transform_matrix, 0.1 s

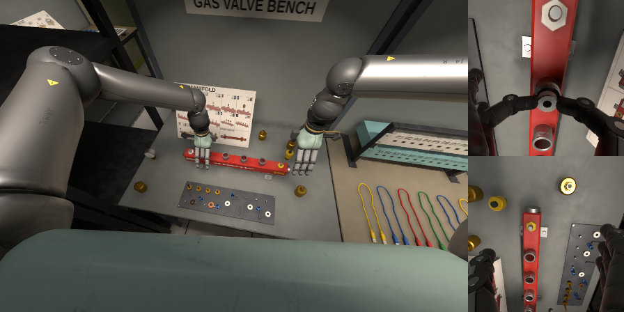R 470 -224 238, 0 0 -100, -100 -2 0, 126, tips 0 -75 145, 23 74 147, 0 74 147, -23 74 147. L 559 152 99, 1 0 -100, 99 -13 1, 19, tips 0 21 128, 23 -82 143, 0 -16 130, -23 -82 143. Base. Head 2 57. Camera 126 2 745, 54 2 -84, 4 -100 0
right matrix: 0.016 -1.000 -0.001 0.470 -1.000 -0.016 0.003 -0.224 -0.003 0.001 -1.000 0.238; gripper: 0.126; thumb: 0.000 -0.075 0.145; index: 0.023 0.074 0.147; middle: 0.000 0.074 0.147; ring: -0.023 0.074 0.147
left matrix: 0.134 0.991 0.005 0.559 0.991 -0.134 -0.004 0.152 -0.003 0.006 -1.000 0.099; gripper: 0.019; thumb: 0.000 0.021 0.128; index: 0.023 -0.082 0.143; middle: 0.000 -0.016 0.130; ring: -0.023 -0.082 0.143
base: 0.000 0.000 0.000
head: 0.043 0.995

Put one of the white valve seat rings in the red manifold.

right matrix: 0.016 -1.000 -0.001 0.470 -1.000 -0.016 0.002 -0.224 -0.002 0.001 -1.000 0.237
left matrix: 0.134 0.991 0.005 0.559 0.991 -0.134 -0.004 0.151 -0.003 0.006 -1.000 0.095; gripper: 0.004; thumb: 0.000 0.018 0.127; middle: 0.000 -0.012 0.128
